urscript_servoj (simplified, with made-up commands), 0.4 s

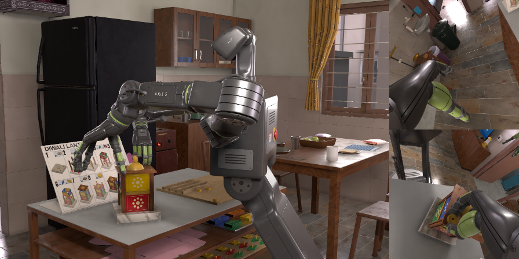R joints 95 46 -104 71 133 -88 -100, 483 -251 209, 0 -2 -100, -52 86 -1, 19, tips 14 28 124, 24 61 125, 6 64 125, -10 40 66, -21 39 59. L joints 57 120 -46 135 96 -55 26, 314 400 325, 0 0 -100, -100 0 0, 96, tips 15 12 123, 21 -106 124, 4 -106 125, -13 -107 122, -28 -104 102. Torso joints 449. Base. Camera -273 1419 574, 31 -94 -12, -95 -31 1
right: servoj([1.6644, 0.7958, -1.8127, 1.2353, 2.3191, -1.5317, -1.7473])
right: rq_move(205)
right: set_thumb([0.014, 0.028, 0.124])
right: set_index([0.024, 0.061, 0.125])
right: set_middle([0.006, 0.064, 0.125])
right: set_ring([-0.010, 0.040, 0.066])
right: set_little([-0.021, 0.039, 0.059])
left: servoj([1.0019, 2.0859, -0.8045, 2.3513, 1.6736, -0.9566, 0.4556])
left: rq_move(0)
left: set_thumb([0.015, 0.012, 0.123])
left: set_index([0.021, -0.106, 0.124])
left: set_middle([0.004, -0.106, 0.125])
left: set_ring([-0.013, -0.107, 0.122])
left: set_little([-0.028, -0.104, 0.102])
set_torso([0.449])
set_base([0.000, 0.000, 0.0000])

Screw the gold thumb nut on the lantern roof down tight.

right: servoj([1.7567, 1.0778, -1.8984, 1.6498, 2.1333, -0.9376, -0.8738])
right: rq_move(250)
right: set_thumb([0.016, 0.045, 0.119])
right: set_index([0.023, 0.054, 0.123])
right: set_middle([0.006, 0.058, 0.122])
right: set_ring([-0.010, 0.040, 0.060])
right: set_little([-0.020, 0.040, 0.055])
left: servoj([0.9997, 2.0831, -0.8033, 2.3496, 1.6711, -0.9574, 0.4568])
set_base([0.000, 0.000, 0.0002])
